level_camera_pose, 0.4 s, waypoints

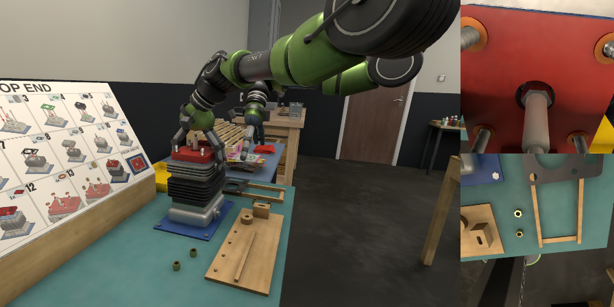R 75 201 724, 0 100 0, 33 0 94, 126, tips 0 -102 128, 12 101 130, -12 100 130. L -79 198 603, 0 100 0, -95 0 30, 105, tips 0 60 145, 12 -62 147, -12 -62 147. Base. Camera 354, 1 27 96, 100 -4 0
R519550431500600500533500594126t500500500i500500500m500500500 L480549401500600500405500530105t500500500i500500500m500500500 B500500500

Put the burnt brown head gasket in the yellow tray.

Rt500512508i500488507m500486509 L480548401500600500405500530090t500451495i500543498m500543498
